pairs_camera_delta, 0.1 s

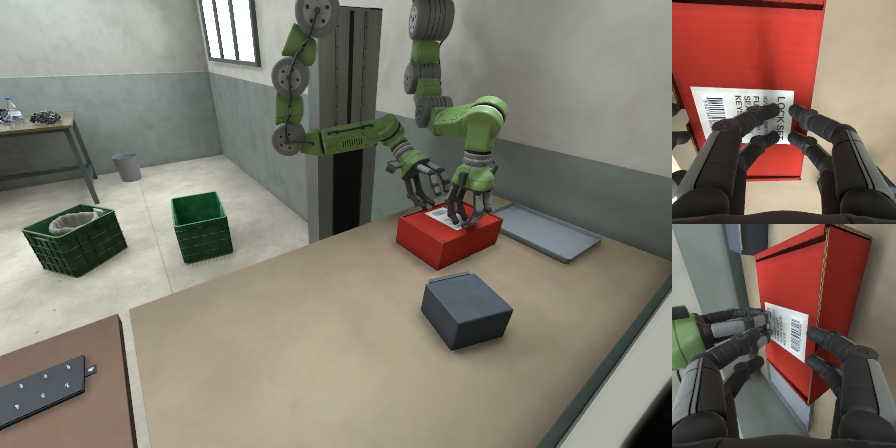R 276 -78 873, 46 84 -30, -31 47 83, 51, tips 18 -34 147, 18 33 147, -18 35 147, -18 -33 147. L 336 -11 805, 1 89 46, 53 38 -75, 9, tips 18 12 146, 18 -12 147, -18 -13 147, -18 13 147. Base. Camera 488, 1 -87 -50

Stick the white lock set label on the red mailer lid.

R: position x=-20 y=-1 z=+4 rotation rx=+1.2 ry=-1.7 rz=-3.1 grip=+1 thumb thumb_x=+0 thumb_y=+0 thumb_z=+0 index index_x=+0 index_y=+0 index_z=+0 middle middle_x=+0 middle_y=-1 middle_z=+0 ring ring_x=+0 ring_y=+0 ring_z=+0 | L: position x=+0 y=+0 z=+0 rotation rx=+0.0 ry=+0.0 rz=+0.0 grip=+1 thumb thumb_x=+0 thumb_y=+1 thumb_z=+0 index index_x=+0 index_y=+0 index_z=+1 middle middle_x=+0 middle_y=+1 middle_z=+0 ring ring_x=+0 ring_y=+0 ring_z=+0 | base forward=+0 left=+0 turn_left=+0.0
